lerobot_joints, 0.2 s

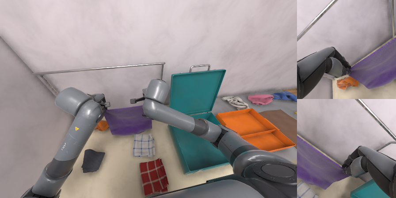R joints 32 35 -42 133 16 -103 61, 500 -72 271, 6 0 -100, 100 1 6, 0, tips 15 40 124, 24 52 125, 6 52 126, -13 48 121. L joints 16 27 -23 136 10 -103 39, 498 161 271, 6 0 -100, -100 -1 -6, 0, tips 16 -39 125, 24 -52 125, 6 -51 125, -13 -48 121. Torso joints 724. Base. Head -10 45. Camera 130 -14 682, 70 -12 -71, -17 -98 0
{"right_j1.pos": 32.1, "right_j2.pos": 34.7, "right_j3.pos": -42.1, "right_j4.pos": 132.8, "right_j5.pos": 15.6, "right_j6.pos": -103.5, "right_j7.pos": 61.2, "right_grip.pos": 0, "right_thumb_x.pos": 14.8, "right_thumb_y.pos": 39.9, "right_thumb_z.pos": 123.9, "right_index_x.pos": 23.9, "right_index_y.pos": 51.7, "right_index_z.pos": 124.6, "right_middle_x.pos": 5.6, "right_middle_y.pos": 52.2, "right_middle_z.pos": 126.3, "right_ring_x.pos": -12.6, "right_ring_y.pos": 47.6, "right_ring_z.pos": 121.3, "left_j1.pos": 15.8, "left_j2.pos": 26.8, "left_j3.pos": -22.9, "left_j4.pos": 136.2, "left_j5.pos": 10.0, "left_j6.pos": -102.9, "left_j7.pos": 39.1, "left_grip.pos": 0, "left_thumb_x.pos": 16.4, "left_thumb_y.pos": -39.4, "left_thumb_z.pos": 124.7, "left_index_x.pos": 23.9, "left_index_y.pos": -51.9, "left_index_z.pos": 125.4, "left_middle_x.pos": 5.6, "left_middle_y.pos": -51.0, "left_middle_z.pos": 125.2, "left_ring_x.pos": -12.6, "left_ring_y.pos": -47.5, "left_ring_z.pos": 121.0, "t1.pos": 724.3, "forward.pos": 0.0, "left.pos": 0.0, "turn_left.pos": 0.0, "pan.pos": -9.9, "tilt.pos": 45.1}

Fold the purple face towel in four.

{"right_j1.pos": 31.8, "right_j2.pos": 35.1, "right_j3.pos": -43.2, "right_j4.pos": 130.3, "right_j5.pos": 13.6, "right_j6.pos": -99.9, "right_j7.pos": 60.9, "right_grip.pos": 0, "right_thumb_x.pos": 19.2, "right_thumb_y.pos": 61.3, "right_thumb_z.pos": 115.6, "right_index_x.pos": 23.0, "right_index_y.pos": 41.0, "right_index_z.pos": 120.1, "right_middle_x.pos": 5.6, "right_middle_y.pos": 43.4, "right_middle_z.pos": 121.8, "right_ring_x.pos": -12.1, "right_ring_y.pos": 47.6, "right_ring_z.pos": 121.3, "left_j1.pos": 15.5, "left_j2.pos": 27.9, "left_j3.pos": -23.7, "left_j4.pos": 134.0, "left_j5.pos": 9.1, "left_j6.pos": -98.7, "left_j7.pos": 39.5, "left_grip.pos": 0, "left_thumb_x.pos": 19.4, "left_thumb_y.pos": -62.4, "left_thumb_z.pos": 116.0, "left_index_x.pos": 22.8, "left_index_y.pos": -37.4, "left_index_z.pos": 120.1, "left_middle_x.pos": 5.6, "left_middle_y.pos": -44.2, "left_middle_z.pos": 122.1, "left_ring_x.pos": -13.1, "left_ring_y.pos": -48.1, "left_ring_z.pos": 121.0, "t1.pos": 723.9, "forward.pos": -0.1, "left.pos": 0.0, "turn_left.pos": 0.0, "pan.pos": -9.9, "tilt.pos": 45.1}
